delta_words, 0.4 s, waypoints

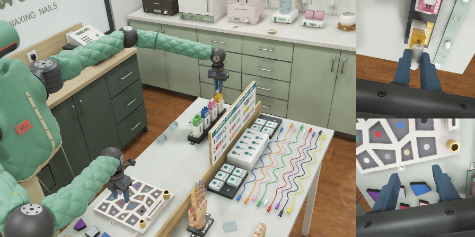R -329 1097 1043, 0 100 0, 86 0 -52, 50. L 139 1066 1798, 0 100 -1, -85 0 53, 15. Base. Camera 1246, -5 57 82, 100 9 0

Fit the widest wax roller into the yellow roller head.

R right 0 tipaway 0 L left 1 down 10 tipaway 0 close 5 B500500500
